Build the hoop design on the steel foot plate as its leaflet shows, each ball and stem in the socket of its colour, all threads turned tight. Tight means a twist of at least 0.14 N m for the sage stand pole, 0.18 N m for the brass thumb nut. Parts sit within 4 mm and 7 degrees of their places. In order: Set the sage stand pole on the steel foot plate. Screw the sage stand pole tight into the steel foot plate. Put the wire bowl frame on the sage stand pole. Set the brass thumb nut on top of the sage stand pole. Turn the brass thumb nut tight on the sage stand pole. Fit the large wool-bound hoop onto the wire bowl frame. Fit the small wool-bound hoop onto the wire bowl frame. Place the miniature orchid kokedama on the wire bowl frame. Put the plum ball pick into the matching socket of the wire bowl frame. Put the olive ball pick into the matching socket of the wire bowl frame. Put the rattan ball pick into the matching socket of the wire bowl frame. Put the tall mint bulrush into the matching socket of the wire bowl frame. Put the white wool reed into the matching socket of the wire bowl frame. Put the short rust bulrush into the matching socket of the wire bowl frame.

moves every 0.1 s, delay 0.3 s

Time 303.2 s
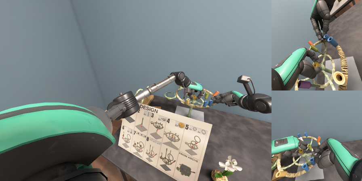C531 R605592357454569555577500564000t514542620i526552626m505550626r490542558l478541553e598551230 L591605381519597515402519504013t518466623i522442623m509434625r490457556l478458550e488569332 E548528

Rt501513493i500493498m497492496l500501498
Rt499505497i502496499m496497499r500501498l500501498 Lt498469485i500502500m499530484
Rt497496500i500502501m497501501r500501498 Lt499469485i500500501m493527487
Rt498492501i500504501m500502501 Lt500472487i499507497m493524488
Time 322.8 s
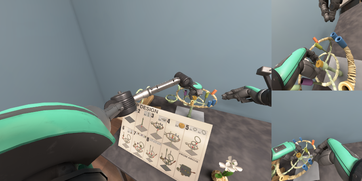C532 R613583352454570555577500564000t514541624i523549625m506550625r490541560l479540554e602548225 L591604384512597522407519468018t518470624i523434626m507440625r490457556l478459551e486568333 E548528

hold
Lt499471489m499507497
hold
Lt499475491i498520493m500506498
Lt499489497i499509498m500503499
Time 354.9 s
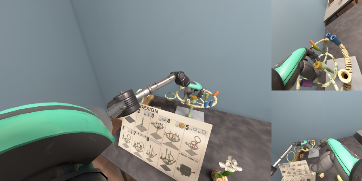C532 R608527260438550560570501572060t515509624i524585625m507585625r490540566l479539560e594530137 L592604383519597515402519500033t515478624i524429625m506429625r490460566l479461559e489567333 E548528

R517511482503506502500e491524490
R520513478502507501500e486519487
R521514475501508501500e485517488
R522511473501509500500e482512486
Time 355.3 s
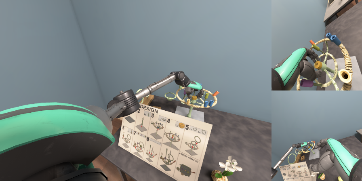C531 R613531256438544565572499570060t515509624i524585625m507585625r490540566l479539560e593543136 L592604383519597515402519500033t515478624i524429625m506429625r490460566l479461559e489567333 E548528

R521514471499509500500e481509486
R519513470498509499500e481506487
R518512470497509499500e481503487
R516511471496509499500e482499488
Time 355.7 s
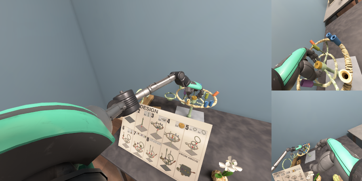C531 R623536246445541573580498561060t515509624i524585625m507585625r490540566l479539560e586550130 L592604383519597515402519500033t515478624i524429625m506429625r490460566l479461559e489567333 E548528

R514510473496508498500e482500489
R512507475496507498500e485496491
R510506477496506498500e486495492
R508506481496505499500e490495494
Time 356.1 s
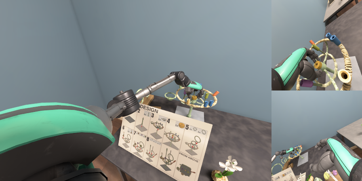C532 R631542233456545578587500549060t515509624i524585625m507585625r490540566l479539560e578551124 L591604383519597515402519500033t515478624i524429625m506429625r490460566l479461559e489567333 E548528

R506502485497505498500e490497495
R504503488497504499500e492499496
R502499492498502499500e496497498
Re500498500
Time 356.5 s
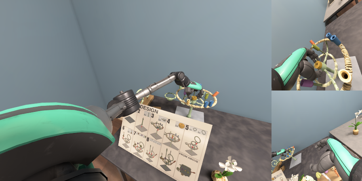C531 R636545223465550579591500541060t515509624i524585625m507585625r490540566l479539560e572550121 L592604383519597515402520500033t515478624i524429625m506429625r490460566l479461559e489567333 E548528

R500501499
hold
R500499500
hold
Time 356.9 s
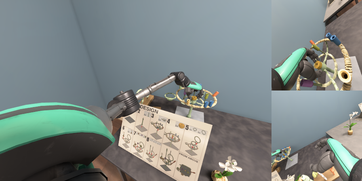C531 R637546220468553579593500537060t515509624i524585625m507585625r490540566l479539560e570549120 L592604383519597515402519500033t515478624i524429625m506429625r490460566l479461559e489567333 E548528

hold
R499500502
R499500505501499501500
R498499508502497501500
R497498510502496501500e506504503
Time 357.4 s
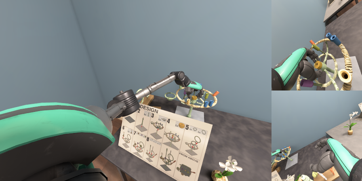C531 R637546220468553579593500537060t515509624i524585625m507585625r490540566l479539560e570549120 L592604383519597515402519500033t515478624i524429625m506429625r490460566l479461559e489567333 E548528

R495498513502496501500e509506505
R494497516503496501500e510506506
R493498519503494502500e513507508
R492494521503493502500e515504509
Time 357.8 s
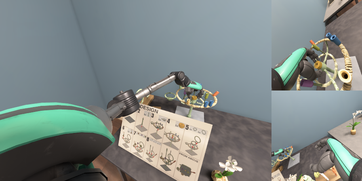C531 R636546223465551579591500541060t515509624i524585625m507585625r490540566l479539560e572550121 L592604383519597515402519500033t515478624i524429625m506429625r490460566l479461559e489567333 E548528

R490495523503493502500e515502509
R488494525503492501500e516501510
R486492526503492501500e517499512
R486492525502492501500e516497511
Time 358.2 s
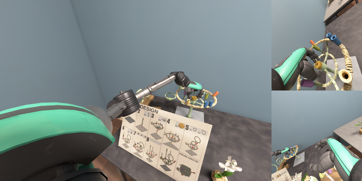C531 R633544231457547577588500548060t515509624i524585625m507585625r490540566l479539560e577552124 L592604383519597515402519500033t515478624i524429625m506429625r490460566l479461559e489567333 E548528

R485491525501491500500e517494512
R485491524500491500500e518493514
R485490522499492499500e515488511
R486491520498493499500e513484511
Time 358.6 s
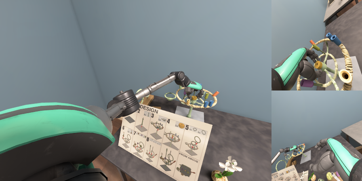C531 R627541241447543573581500558060t515509624i524585625m507585625r490540566l479539560e584552129 L592604383519597515402519500033t515478624i524429625m506429625r490460566l479461559e489567333 E548528

R487492517497494498500e511483511
R490490513497496497500e509480508
R492492509496497497500
R495493506495498497500
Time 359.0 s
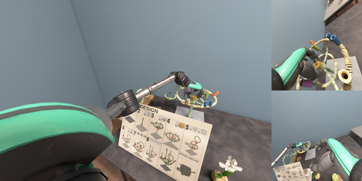C532 R620537251439545565573500568060t515509624i524585625m507585625r490540566l479539560e591546134 L591604383519597515402519500033t515478624i524429625m506429625r490460566l479461559e489567333 E548528

R499491502495500497500e501482503
R502491497496502497500e495475498 Le501497500
R505491493496503497500e491473495
R510489487496506497500e486472492
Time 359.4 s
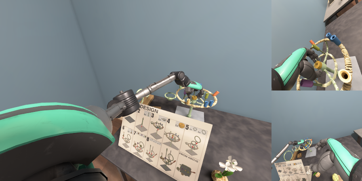C532 R617534255438551559570501572060t515509624i524585625m507585625r490540566l479539560e594537137 L592604383519597515402519500033t515478624i524429625m506429625r490460566l479461559e489567333 E548528

R514487482497508497500e483475490
R514488480498508498500e483481489
R515489478498508498500e484486490
R515489475499508499500e482488489
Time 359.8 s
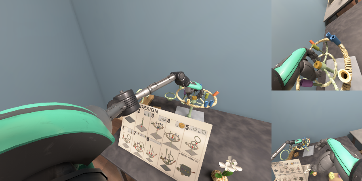C532 R619531253443557558573503569060t515509624i524585625m507585625r490540566l479539560e591528136 L591604383519597515402519500033t515478624i524429625m506429625r490460566l479461559e489567333 E548528

R515490474500508499500e481492488
R514489473501508499500e481494488
R513490473501508500500e482497489
R512490473502508501500e483499490
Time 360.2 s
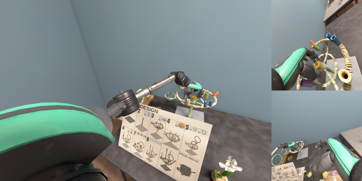C531 R626526244451560564581502559060t515509624i524585625m507585625r490540566l479539560e584521131 L592604383519597515402519500033t515478624i524429625m506429625r490460566l479461559e489567333 E548528

R511492474503508501500e484501490
R510493476503507500500e485502491
R508494479502506501500e488502493
R507496482502505501500e490503494
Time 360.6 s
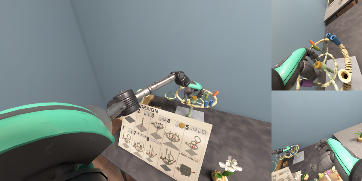C532 R632522233460558571587501549060t515509624i524585625m507585625r490540566l479539560e576520126 L592604383519597515402519500033t515478624i524429625m506429625r490460566l479461559e489567333 E548528

R505496485502504501500e491502495
R503498488502503500500e492502496
R502498492501502500500e495502497
R501498496
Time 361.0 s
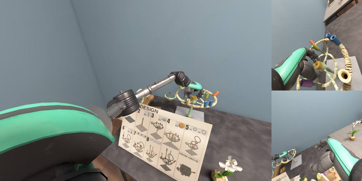C531 R636519223466555577591500540060t515509624i524585625m507585625r490540566l479539560e570521122 L592604383519597515402519500033t515478624i524429625m506429625r490460566l479461559e489567333 E548528

hold
hold
hold
hold
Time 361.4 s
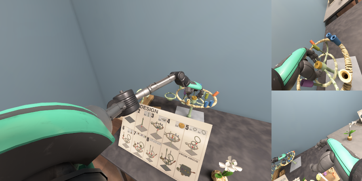C531 R637518220468553579593500537060t515509624i524585625m507585625r490540566l479539560e568522121 L592604383519597515402519500033t515478624i524429625m506429625r490460566l479461559e489567333 E548528

R498504504
R493514516500498500500
R484529533499496499500e504494504
R473542545498495499500e504489506
R465547546499494500500e505488507
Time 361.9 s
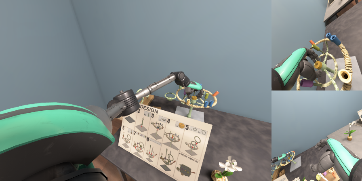C531 R637519220468553578593500538060t515509624i524585625m507585625r490540566l479539560e568522121 L592604383519597515402519500033t515478624i524429625m506429625r490460566l479461559e489567333 E548528

R465541538500494500500e506491506
R474527523e504494504
R487512509501499500500e501497502
hold
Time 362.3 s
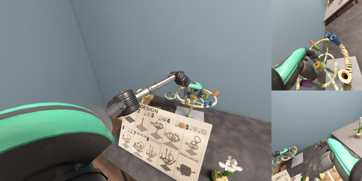C532 R627535237463555575590500544060t515509624i524585625m507585625r490540566l479539560e570518123 L591604383519597515402519500033t515478624i524429625m506429625r490460566l479461559e489567333 E548528

hold
hold
hold
R499500500
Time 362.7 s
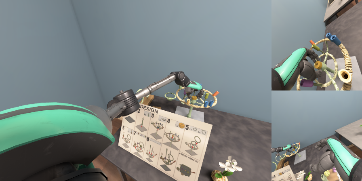C531 R620542243460554574588500547060t515509624i524585625m507585625r490540566l479539560e571517124 L592604383519597515402519500033t515478624i524429625m506429625r490460566l479461559e489567333 E548528

R498500502499499500500
R497501505499497500500
R495501509499496500500
R492501512498495499500
R490503513498494499500e511497508
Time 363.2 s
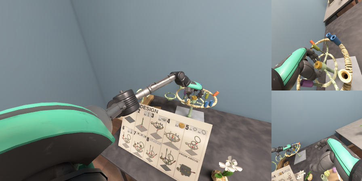C531 R620542243460555574588500548060t515509624i524585625m507585625r490540566l479539560e572517125 L592604383519597515402519500033t515478624i524429625m506429625r490460566l479461559e489567333 E548528

R488503515498493500500e513498509
R487502517499492500500e516502510
R486502519499492500500e518505510
R484502519499491500500e519507511
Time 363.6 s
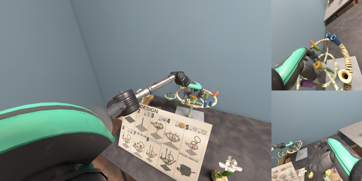C531 R616543248455557569584500554060t515509624i524585625m507585625r490540566l479539560e576517127 L592604383519597515402519500033t515478624i524429625m506429625r490460566l479461559e489567333 E548528

R484502518500491500500e519510511
R485501517501492501500e518513510
R486499515502492502500e517516509
R487498513503492502500e516519509
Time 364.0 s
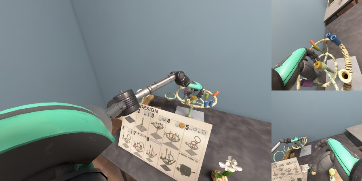C531 R610544255447558562577502564060t515509624i524585625m507585625r490540566l479539560e583518131 L592604383519597515402519500033t515478624i524429625m506429625r490460566l479461559e489567333 E548528

R490497511504494502500e514521508
R495496507505496502500e511525505
R500495503505497503500e509526504
R504496499505499503500e506526501
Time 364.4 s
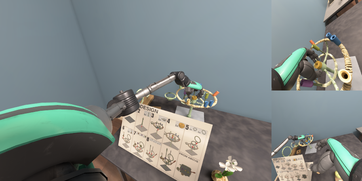C532 R603544262439556556568502573060t515509624i524585625m507585625r490540566l479539560e591525136 L592604383519597515402519500033t515478624i524429625m506429625r490460566l479461559e489567333 E548528

R509496495505501503500
R514496490505503503500e497527495
R518497485504505503500e494527492
R521500481503507502500e490520490
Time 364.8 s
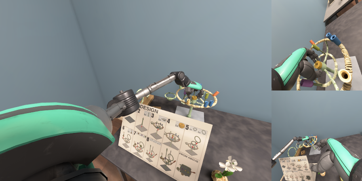C531 R603543263434550557565499576060t515509624i524585625m507585625r490540566l479539560e595535137 L592604383519597515402519500033t515478624i524429625m506429625r490460566l479461559e489567333 E548528

R524503477502508501500e487517489
R526501474501509501500e484516487
R526503471500509501500e484512488
R526504468499510500500e482509487
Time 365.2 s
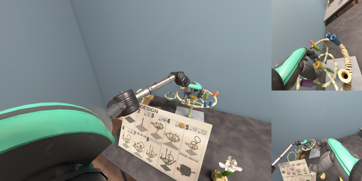C531 R611542258437543564570498571060t515509624i524585625m507585625r490540566l479539560e592546134 L591604383519597515402519500033t515478624i524429625m506429625r490460566l479461559e489567333 E548528

R524505467498510500500e480505485
R522503467497510499500e481501487
R520504468496510499500e482499488
R518503469496509499500e483497489
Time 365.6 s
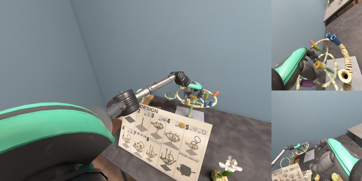C531 R622543245446542573580498560060t515509624i524585625m507585625r490540566l479539560e584552129 L592604383519597515402519500033t515478624i524429625m506429625r490460566l479461559e489567333 E548528

R515503472496508499500e484498490
R512501475496507498500e486497492
R510501478496506498500e488495493
R508500482497505499500e490494494
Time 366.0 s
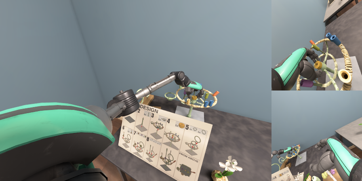C531 R632545232458547578588500548060t515509624i524585625m507585625r490540566l479539560e576551123 L592604383519597515402519500033t515478624i524429625m506429625r490460566l479461559e489567333 E548528

R505500487497503499500e492496495
R503500491498502499500e496498498
Re498499499
hold
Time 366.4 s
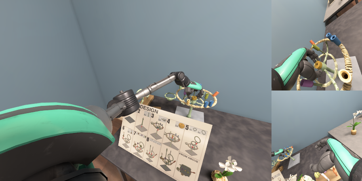C531 R637546222466551579592500539060t515509624i524585625m507585625r490540566l479539560e571550120 L592604383519597515402519500033t515478624i524429625m506429625r490460566l479461559e489567333 E548528

R500499500
hold
hold
hold
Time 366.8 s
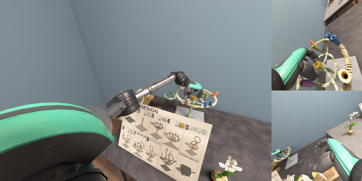C531 R637546220468553579593500538060t515509624i524585625m507585625r490540566l479539560e570549119 L592604383519597515402519500033t515478624i524429625m506429625r490460566l479461559e489567333 E548528

R499500501
R499499504501499501500
R498499507502498501500
R497499510502497501500e507504504
R496498512502496501500e510506506
R495497515503496501500e510506506
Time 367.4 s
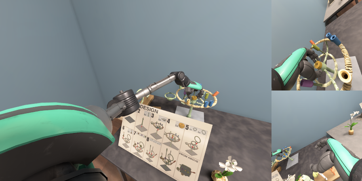C531 R637546221467552579592500539060t515509624i524585625m507585625r490540566l479539560e570549120 L592604383519597515402519500033t515478624i524429625m506429625r490460566l479461559e489567333 E548528

R493497518503495502500e512504507
R491496521503493502500e515503509
R490495523503493502500e516503510
R489493524503492501500e516503511
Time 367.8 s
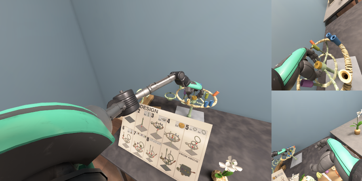C531 R635545227462548579590500544060t515509624i524585625m507585625r490540566l479539560e574551122 L592604383519597515402519500033t515478624i524429625m506429625r490460566l479461559e489567333 E548528

R487493525503492501500e517501512
R486491526502492501500e517495511
R485493526501491501500e518495513
R485490525500491500500e518493514
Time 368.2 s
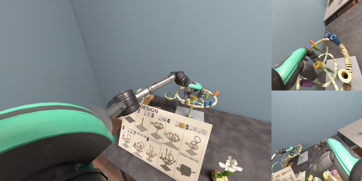C531 R630542236452544575584500554060t515509624i524585625m507585625r490540566l479539560e580553126 L592604383519597515402519500033t515478624i524429625m506429625r490460566l479461559e489567333 E548528

R485490522499492499500e515487511
R485492520498493498500e513486511
R487491518498494498500e511485510
R489490514497495498500e508481508
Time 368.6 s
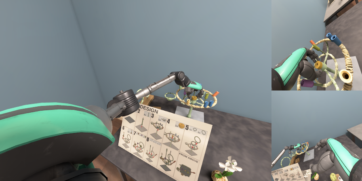C531 R624539247442543569576500564060t515509624i524585625m507585625r490540566l479539560e588550131 L592604383519597515402519500033t515478624i524429625m506429625r490460566l479461559e489567333 E548528

R492492510496497498500
R495492506496498497500
R498492503496499497500e500477502 Le500499500
R501491498495501497500e496474499
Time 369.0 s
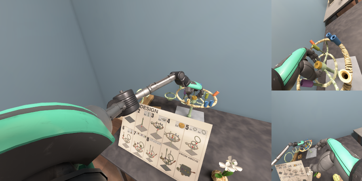C532 R618535254438548562571501571060t515509624i524585625m507585625r490540566l479539560e593542136 L592604383519597515402519500033t515478624i524429625m506429625r490460566l479461559e489567333 E548528

R506489493495504496500e492473496
R509490489496505497500e489476494
R510491486497506497500e487481492
R513490482497507498500e485483491
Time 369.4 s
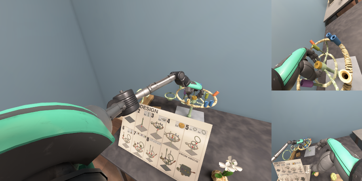C532 R618532254440555558571503571060t515509624i524585625m507585625r490540566l479539560e594533137 L591604383519597515402519500033t515478624i524429625m506429625r490460566l479461559e489567333 E548528

R515489479498508498500e484486490
R515489476499508499500e482488489
R514488474500508499500
R514489473501508499500
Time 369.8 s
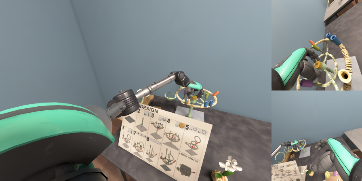C532 R623528248448559561577503563060t515509624i524585625m507585625r490540566l479539560e588524133 L591604383519597515402519500033t515478624i524429625m506429625r490460566l479461559e489567333 E548528

R514490473502509500500
R513491473502508501500e483499489
R511492474502508500500e485503490
R510493476502507500500e486503491
